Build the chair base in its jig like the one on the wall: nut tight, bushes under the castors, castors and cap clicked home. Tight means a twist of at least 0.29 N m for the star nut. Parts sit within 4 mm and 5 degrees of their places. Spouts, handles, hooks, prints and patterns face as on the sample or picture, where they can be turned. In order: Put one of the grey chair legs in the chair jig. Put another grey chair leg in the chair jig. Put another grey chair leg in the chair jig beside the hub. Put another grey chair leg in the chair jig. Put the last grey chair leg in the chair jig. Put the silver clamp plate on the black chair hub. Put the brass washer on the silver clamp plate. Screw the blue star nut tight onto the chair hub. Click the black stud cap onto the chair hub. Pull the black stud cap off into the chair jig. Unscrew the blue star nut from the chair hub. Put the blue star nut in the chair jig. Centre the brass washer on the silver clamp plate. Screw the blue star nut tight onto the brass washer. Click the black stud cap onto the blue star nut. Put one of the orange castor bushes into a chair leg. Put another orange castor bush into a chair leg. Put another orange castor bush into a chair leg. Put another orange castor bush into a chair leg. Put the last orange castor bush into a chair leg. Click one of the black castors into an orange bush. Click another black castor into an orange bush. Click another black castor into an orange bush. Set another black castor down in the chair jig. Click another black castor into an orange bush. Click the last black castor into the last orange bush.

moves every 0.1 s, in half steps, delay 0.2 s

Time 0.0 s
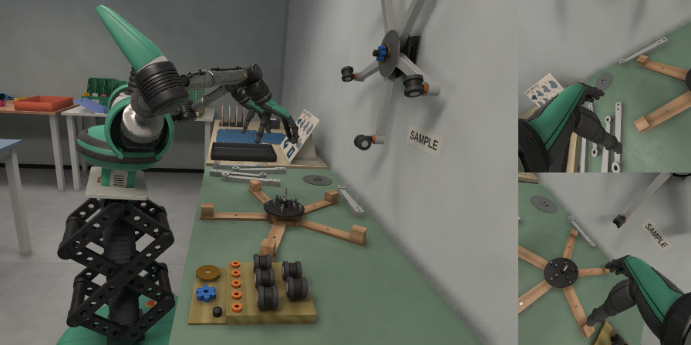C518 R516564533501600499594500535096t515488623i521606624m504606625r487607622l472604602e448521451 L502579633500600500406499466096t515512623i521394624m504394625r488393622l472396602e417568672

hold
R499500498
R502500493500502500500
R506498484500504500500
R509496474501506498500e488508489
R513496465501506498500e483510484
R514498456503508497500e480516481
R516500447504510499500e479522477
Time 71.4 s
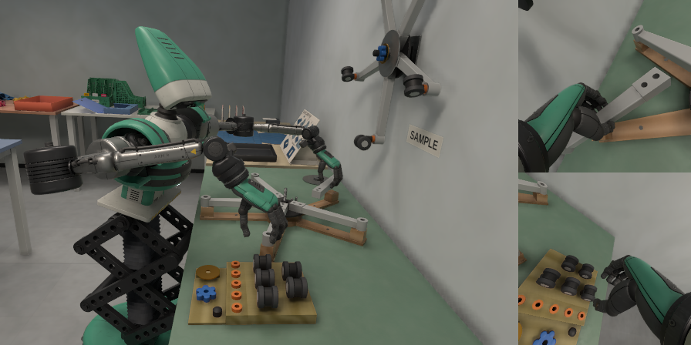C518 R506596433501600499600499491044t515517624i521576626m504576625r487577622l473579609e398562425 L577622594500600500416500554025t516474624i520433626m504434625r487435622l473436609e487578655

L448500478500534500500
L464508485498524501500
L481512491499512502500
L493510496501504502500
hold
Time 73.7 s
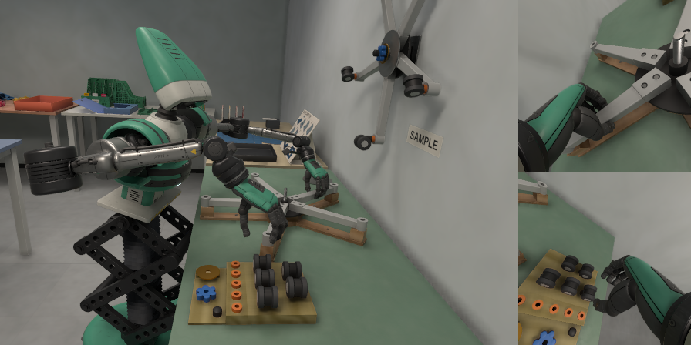C518 R506596433501600499600499491044t515517624i521576626m504576625r487577622l473579609e398562425 L562632588501600499440501580025t515474624i520434626m505434626r487436621l473436609e481581660

L498502501t499489497i500506498m500502499r500502499
Lt501500500i500501500m500501500r500501500
Lt500501500i500499500m500499500r500499500l500499500
Lt500501500i500498500m500498500r500498500l500498500
Lt499501500i500498500m500497500r500497500l500497500
Lt499502500i500497500m500497500r500497500l500496500
Lt499507500i500493500m500492500r500491500l500488500
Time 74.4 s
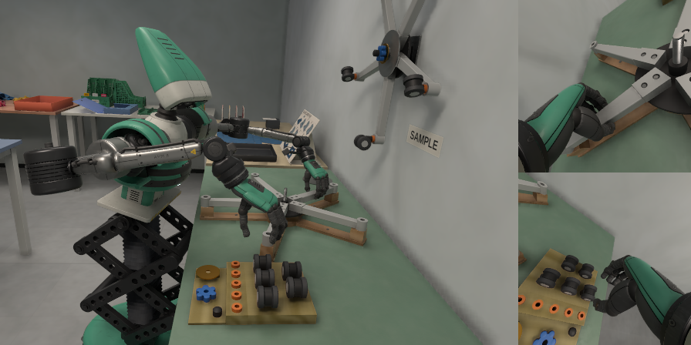C518 R505596433501600499600499491044t515517624i521576626m504576625r487577622l473579609e398562425 L562632588501600499440501580029t516476625i520432626m505433626r487434621l473436609e481581660

Lt500510500i500489500m500488500r500487500l500484500
hold
hold
Li501499500l499498500
Lm500500499
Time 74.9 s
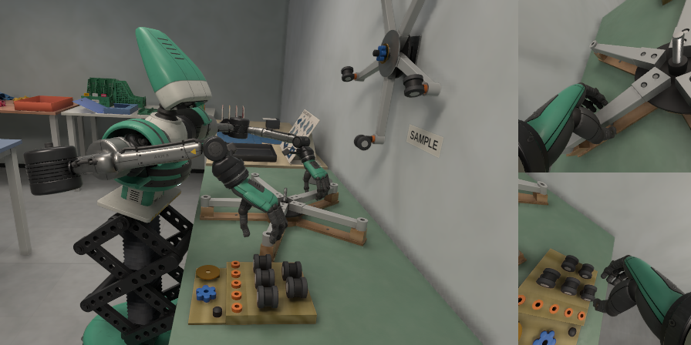C518 R506596433501600499600499491044t515517624i521576626m504576625r487577622l473579609e398562425 L562632588501600499440501580050t515485625i520421626m504420626r487421621l473419609e481581660

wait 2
L501490502
L501474504
L505460524500492500500
L512452557500478500500
L519458586500466500500
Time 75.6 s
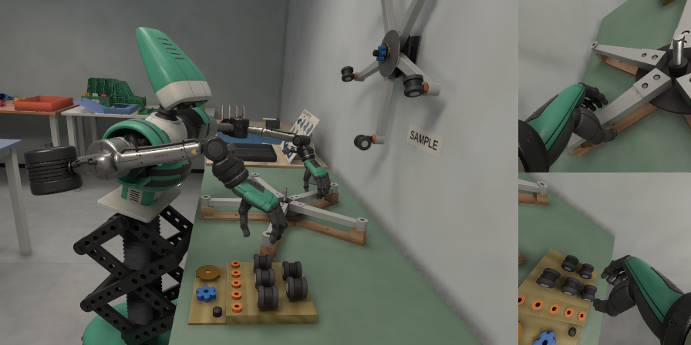C518 R506596433501600499600499491044t515517624i521576626m504576625r487577622l473579609e398562425 L562631588501600499440501580053t515487625i521420626m504419625r487420621l472417609e481581660

L522476602500462500500
L523494606499460502500
L523504606501458502500e472490519
L522506604500458500500e475490516
L522506604500460500500e479492513
